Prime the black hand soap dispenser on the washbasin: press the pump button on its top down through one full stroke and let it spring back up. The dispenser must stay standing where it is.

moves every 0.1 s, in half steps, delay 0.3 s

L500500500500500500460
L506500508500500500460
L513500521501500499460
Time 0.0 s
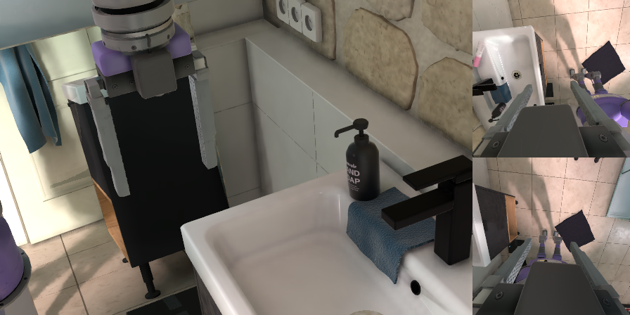C532 R383591344500600500408500462080e318570405 L475590393500600500408500462080e400569444

L522500541501500499460
L532502559500500497460
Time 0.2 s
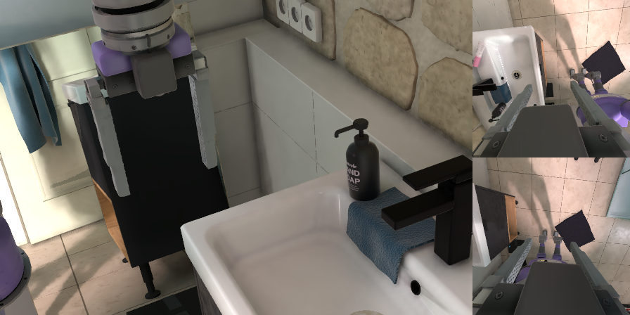C532 R383591344500600500408500462080e318570405 L475590393500600500408500462080e400569444

L542504574501500496460
L551504585503500494465
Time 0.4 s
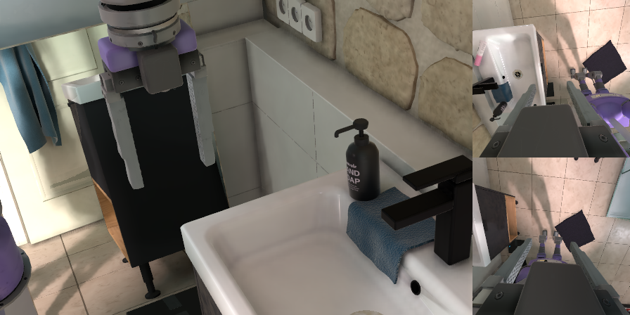C532 R383591344500600500408500462080e318570405 L477590396500600501408501462057e400569444

L554506591503500494500
L554508594503500494500
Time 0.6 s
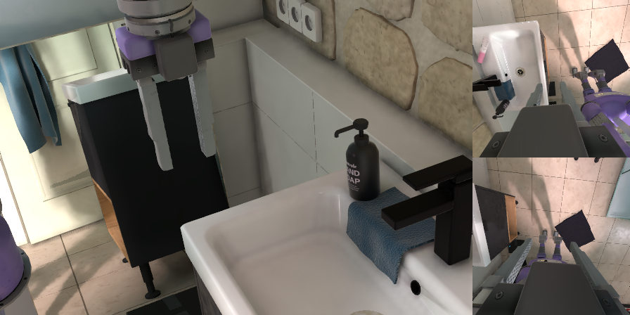C532 R383591344500600500408500462080e318570405 L481591403501600501408502462028e400568446

L554512594503500494500
L554512594503500494500
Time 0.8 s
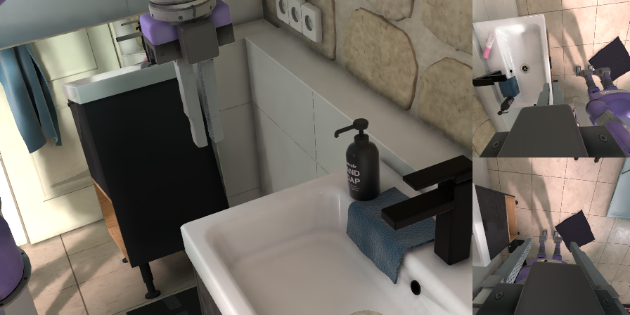C532 R383591344500600500408500462080e318570405 L486591412503600501408504462000e399567448

L554514591503500494500
L554516591503500494500
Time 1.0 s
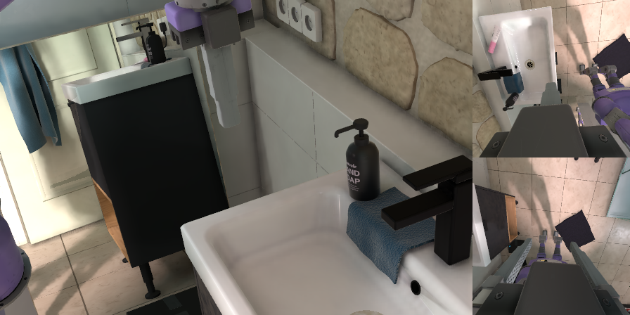C532 R383591344500600500408500462080e318570405 L492592423505600502408506462000e400567450

L553520592504500496500
L553522592504500496500
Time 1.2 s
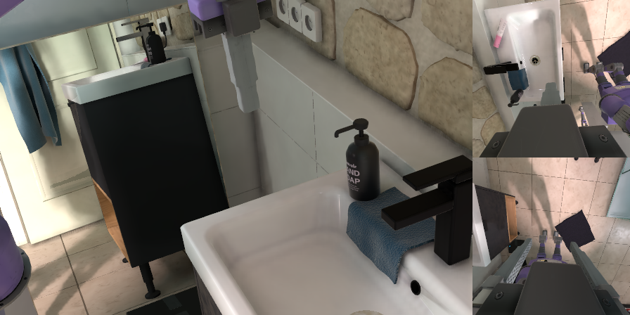C532 R383591344500600500408500462080e318570405 L498594433507600503408507462000e401567452

L551524591503500494500
L551526591503500494500
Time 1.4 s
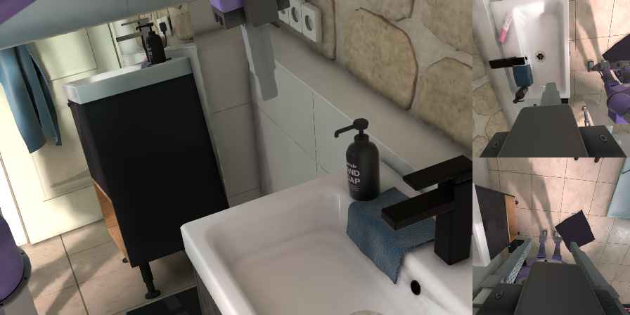C532 R383591344500600500408500462080e318570405 L502595440508600503408509462000e403567454

L553528590503500494500
L553532590503500494500
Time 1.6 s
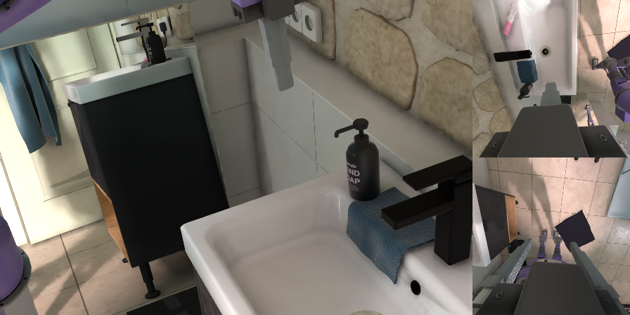C532 R383591344500600500408500462080e318570405 L509598452510599504408511462000e406568456

L551536588503500494500
L550538587503500494500
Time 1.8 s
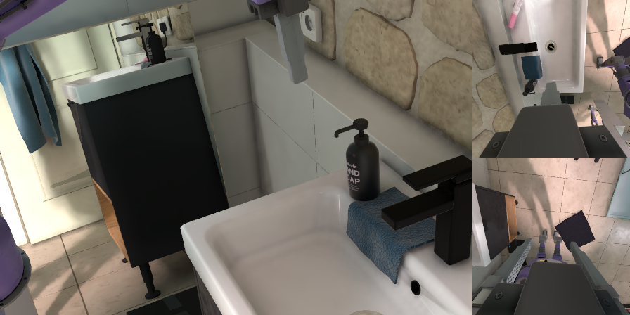C532 R383591344500600500408500462080e318570405 L515601462512599505408513462000e409569458

L550542584503500494500
L548546583503500494500
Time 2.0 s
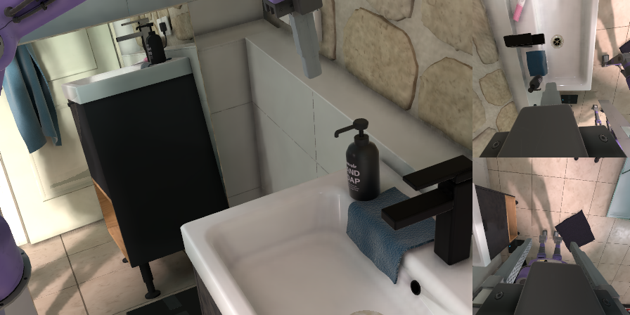C532 R383591344500600500408500462080e318570405 L521605472514599505409515462000e412570461

L548552580503500494500
L545558577503500494500
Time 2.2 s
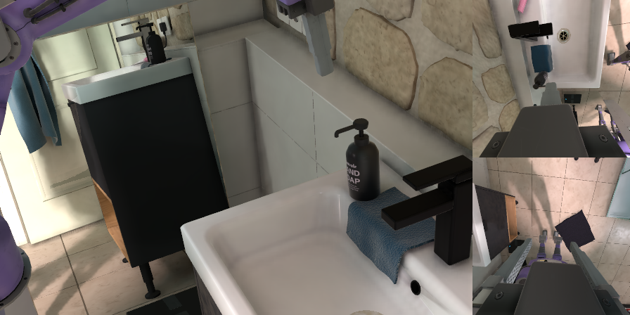C532 R383591344500600500408500462080e318570405 L526609481516599506409517463000e416572464

L542566571504500496500
L541572564504500496500
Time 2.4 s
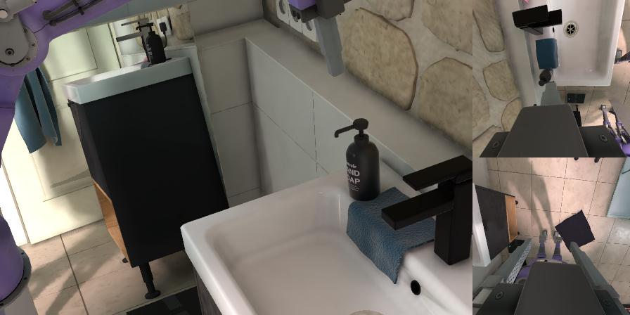C532 R383591344500600500408500462080e318570405 L531614490518598507409519463000e420574467

L535574553503500494500
L528574538
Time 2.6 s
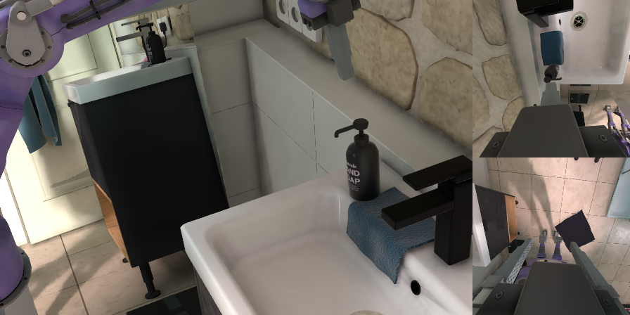C532 R383591344500600500408500462080e318570405 L536621498520598508410521463000e423576470

L517562522501500496500
L510546513
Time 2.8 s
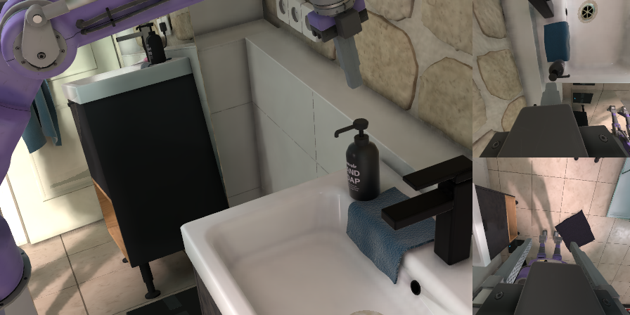C532 R383591344500600500408500462080e318570405 L540629505521597509410523463000e426579472

L504528504
hold
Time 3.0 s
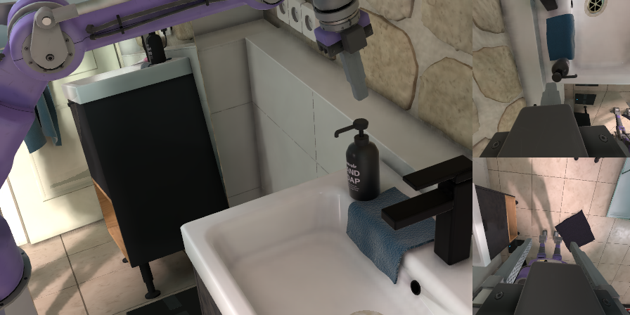C532 R383591344500600500408500462080e318570405 L543637508523597509410524463000e428580474

L500502500
hold
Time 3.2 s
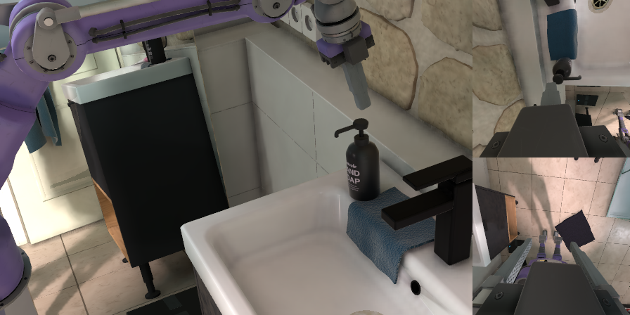C532 R383591344500600500408500462080e318570405 L544641509524597509411526463000e429581474

hold
L500502500
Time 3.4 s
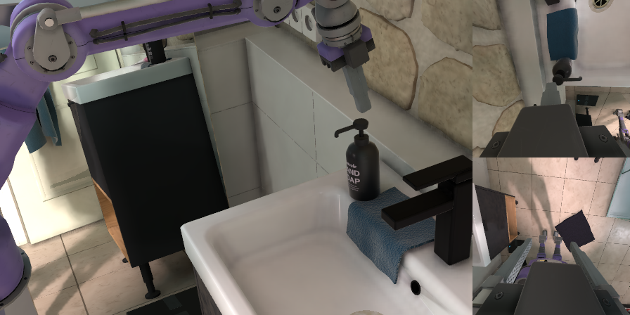C532 R383591344500600500408500462080e318570405 L544642509524597509411526463000e429581474

L500508497
L500510497
L500510497
L500512497
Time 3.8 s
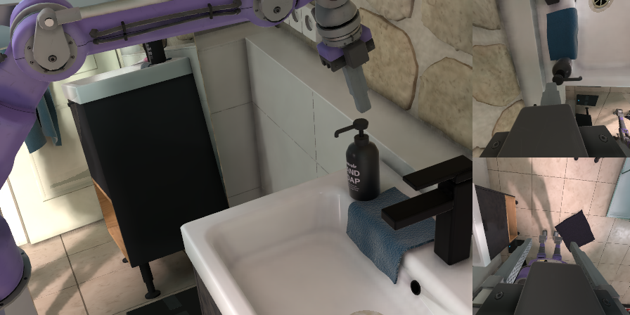C532 R383591344500600500408500462080e318570405 L544642509524597509411526463000e429581474

L500512497
L500512497
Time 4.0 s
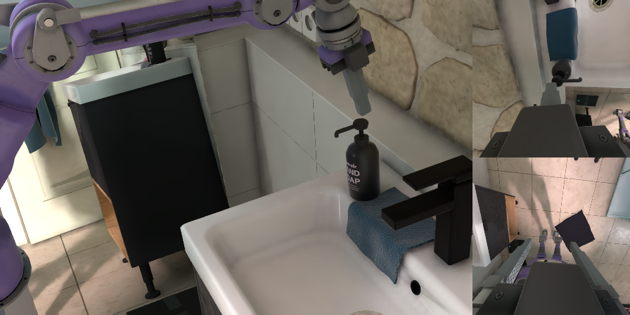C532 R383591344500600500408500462080e318570405 L544643509524597509411526463000e429581474

L499510499
L500510500
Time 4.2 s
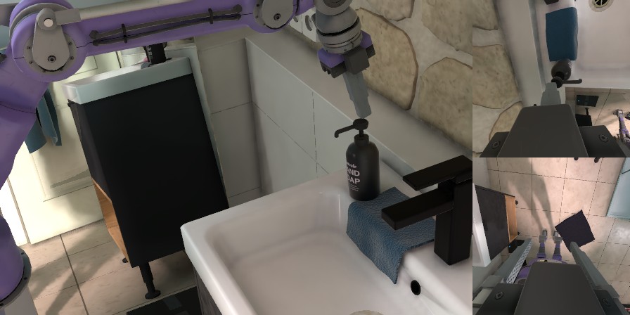C532 R383591344500600500408500462080e318570405 L544644509524597509411526463000e429581474

L500512500
L500514500
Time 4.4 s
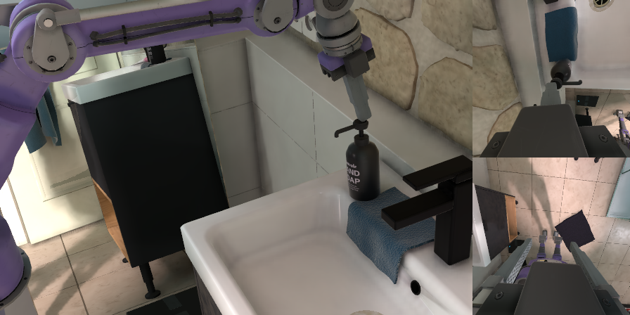C532 R383591344500600500408500462080e318570405 L544646508524597509411526463000e429581473

L500516500
L501516501
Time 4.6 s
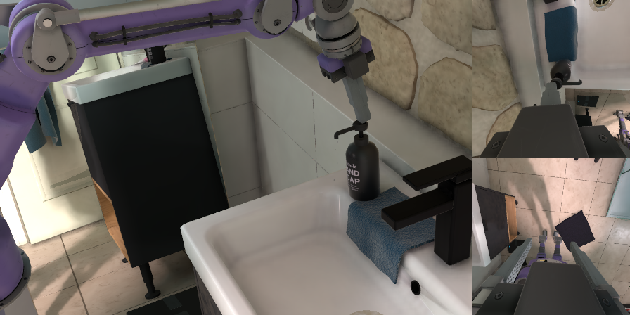C532 R383591344500600500408500462080e318570405 L544647508524597509411526463000e429581473

L501518501
L501520501
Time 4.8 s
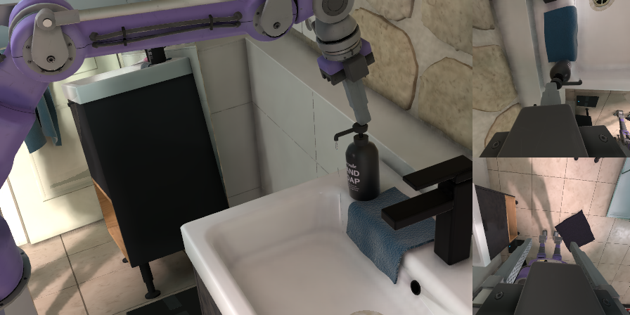C532 R383591344500600500408500462080e318570405 L544648508524597509411526463000e429581473

L501520501
L503522503
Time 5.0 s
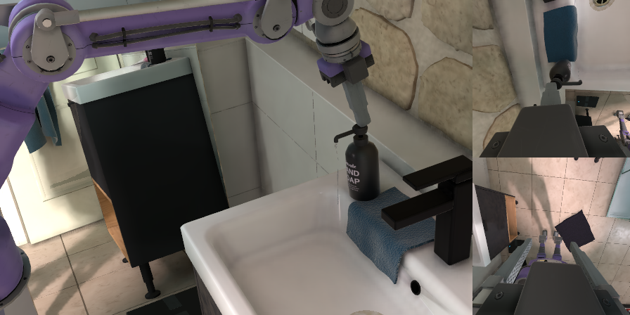C532 R383591344500600500408500462080e318570405 L543648508524597509411526463000e429581473

L503526503
L503504503
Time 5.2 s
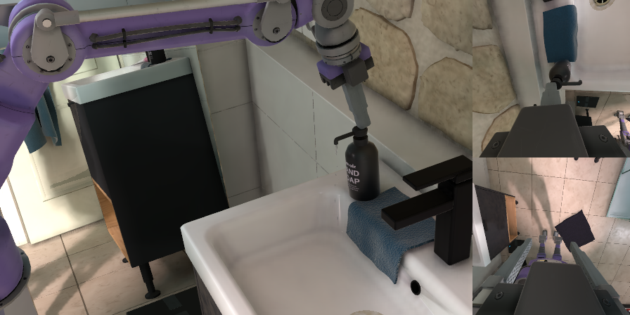C532 R383591344500600500408500462080e318570405 L543649508524597509411526463000e429581473

hold
hold
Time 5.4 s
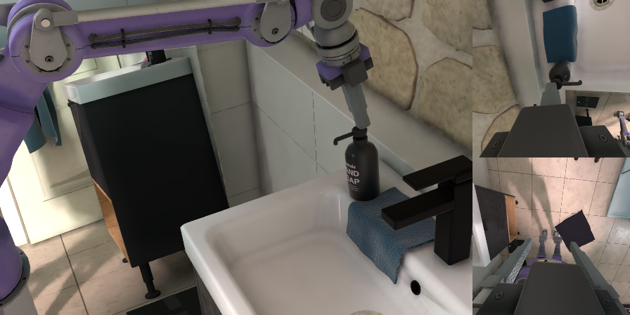C532 R382591344500600500408500462080e318570405 L543649508525597509411526463000e429581473

L501508501
hold
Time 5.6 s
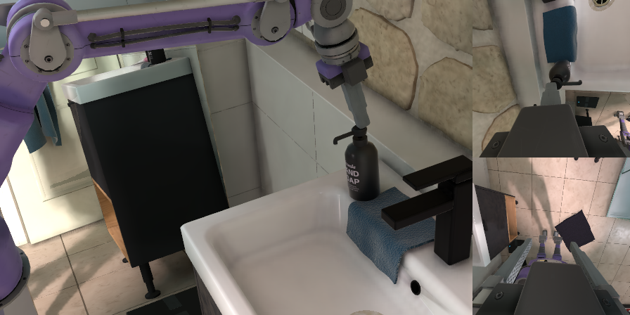C532 R383591344500600500408500462080e318570405 L543648508524597509411526463000e429581473

hold
L503498503
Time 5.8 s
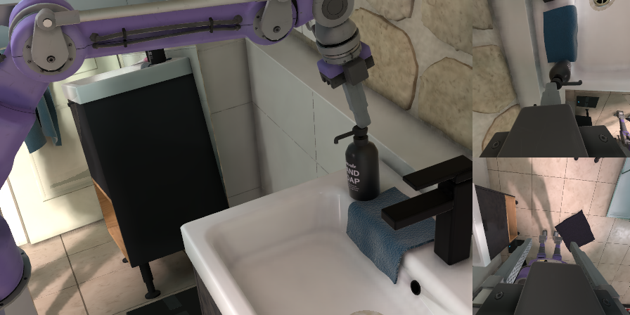C532 R383591344500600500408500462080e318570405 L543649508524597509411526463000e429581473

L503484503
L501466501
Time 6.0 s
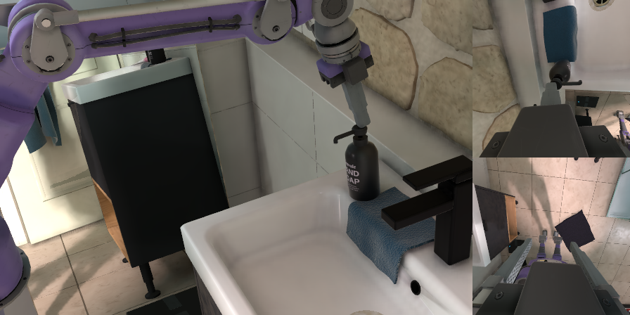C532 R383591344500600500408500462080e318570405 L543649508524597509411526463000e429581473

L497450500501498499540
L482430496501500499540
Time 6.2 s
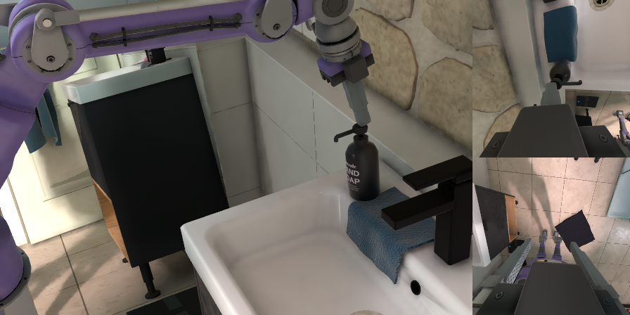C532 R383591344500600500408500462080e318570405 L544647508524597509411526463000e429581473

L464418491500500500540
L446420487500500500540
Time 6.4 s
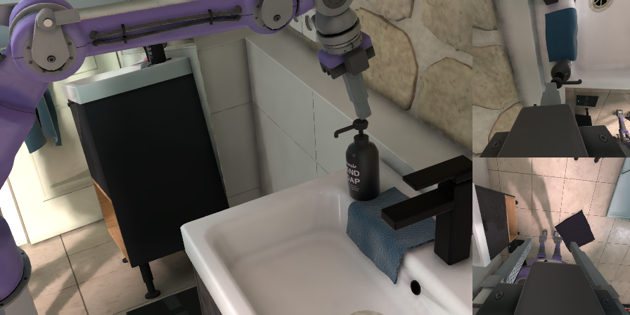C532 R383591344500600500408500462080e318570405 L544643508524597509411526463000e429581473

L439432486500500500540
L446450487500500500540
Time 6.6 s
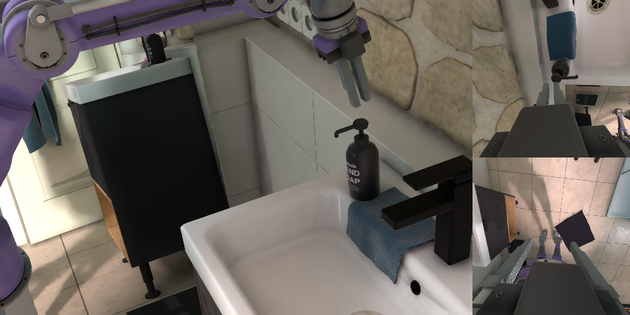C532 R383591344500600500408500462080e318570405 L541635508524597510411526463016e427579473

L460470489500500500528
L480486495
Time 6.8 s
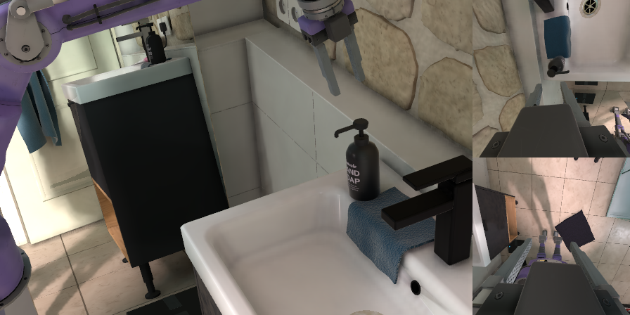C532 R383591344500600500408500462080e318570405 L535627506524597510411526463045e422576471

hold
hold
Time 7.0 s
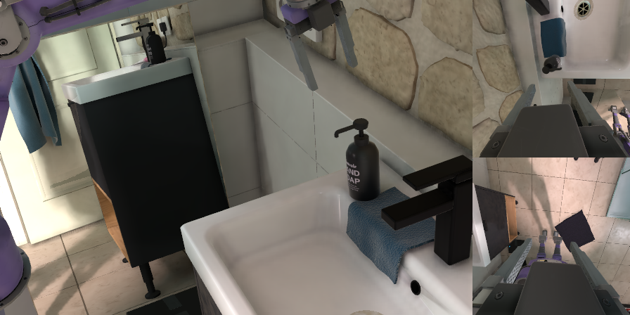C532 R383591344500600500408500462080e318570405 L529622505524596510411526463074e416572469

L500502500
hold
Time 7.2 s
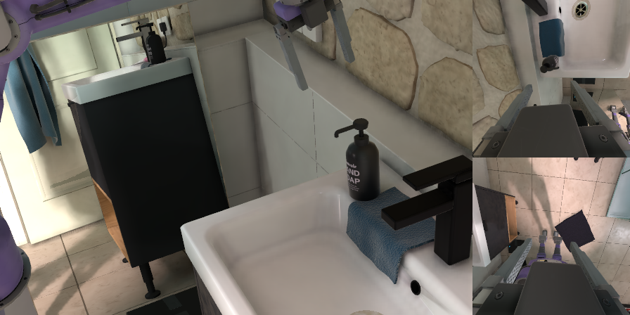C532 R383591344500600500408500462080e318570405 L528621504524596510411526463080e413571468

hold
hold
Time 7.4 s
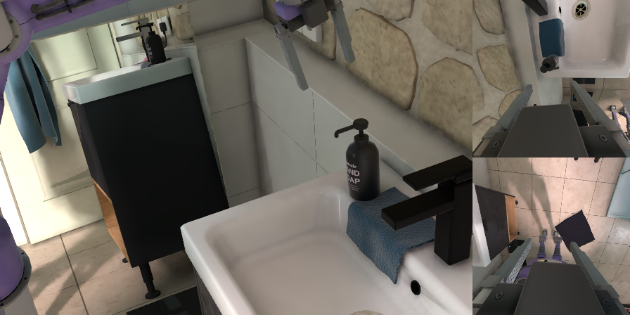C532 R383591344500600500408500462080e318570405 L528621504524597510411526463080e413571468

hold
hold
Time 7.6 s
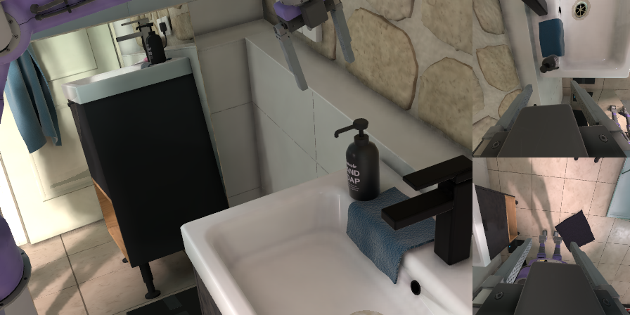C532 R383591344500600500408500462080e318570405 L528621504524597510411526463080e413571468

hold
hold
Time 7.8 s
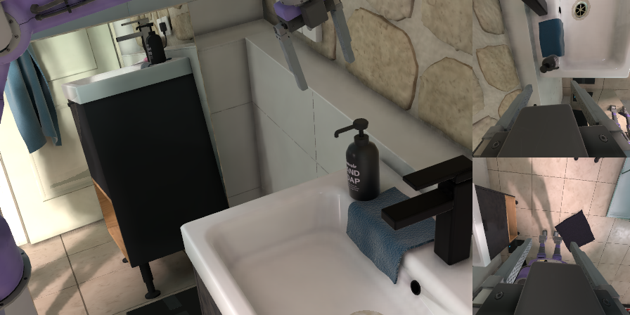C532 R383591344500600500408500462080e318570405 L528621504524597510411526463080e413571468

hold
hold
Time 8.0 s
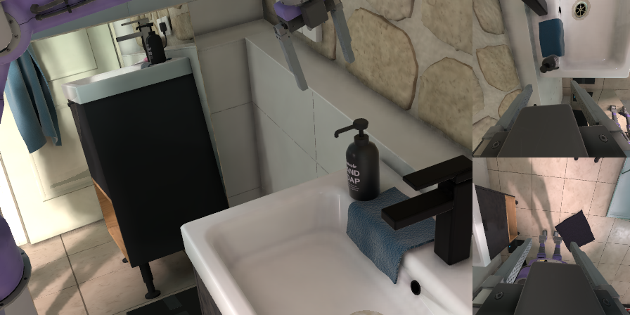C532 R383591344500600500408500462080e318570405 L528621504524597510411526463080e413571468

hold
hold
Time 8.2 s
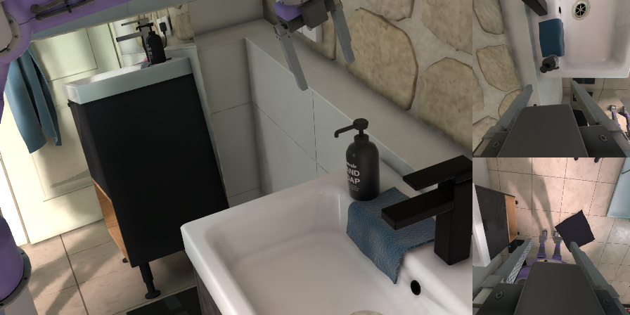C532 R383591344500600500408500462080e318570405 L528621504524597510411526463080e413571468

hold
hold
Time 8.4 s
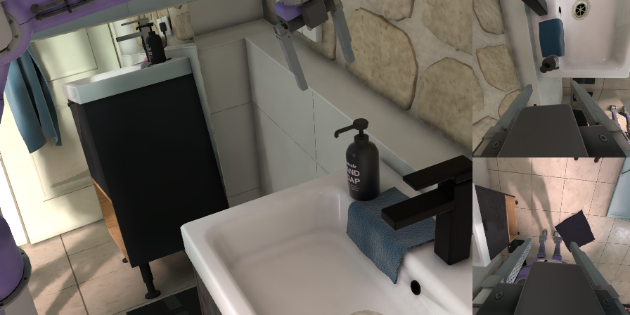C532 R383591344500600500408500462080e318570405 L528621504524597510411526463080e413571468

hold
hold
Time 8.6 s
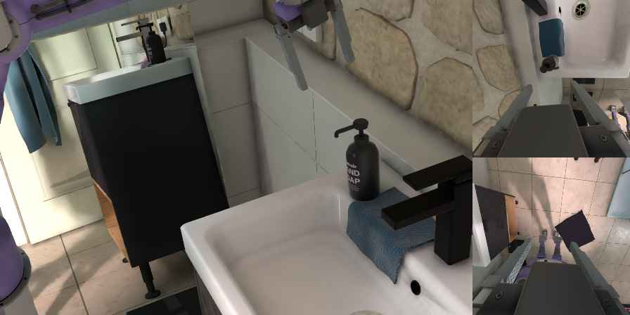C532 R383591344500600500408500462080e318570405 L528621504524597510411526463080e413571468

done
